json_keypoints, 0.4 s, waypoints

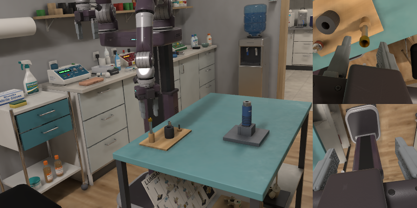R 344 -66 444, 0 0 -100, 0 -100 0, 94. L 467 348 136, -1 0 -100, 79 -61 -1, 44. Base. Camera 1405 1013 537, -79 -53 -30, -53 84 -7
{"right": {"points": [344.4, -65.9, 564.2, 344.2, -9.0, 444.1, 344.2, -123.0, 444.3]}, "left": {"points": [467.7, 347.6, 255.6, 492.1, 328.1, 135.4, 441.3, 366.9, 135.8]}, "base": [0.0, 0.0, 0.000]}

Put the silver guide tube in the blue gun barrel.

{"right": {"points": [344.3, -65.9, 564.1, 344.2, -8.9, 444.1, 344.2, -122.9, 444.1]}, "left": {"points": [466.3, 347.8, 237.5, 491.1, 328.5, 117.4, 440.3, 367.3, 117.7]}, "base": [0.0, 0.1, 0.000]}
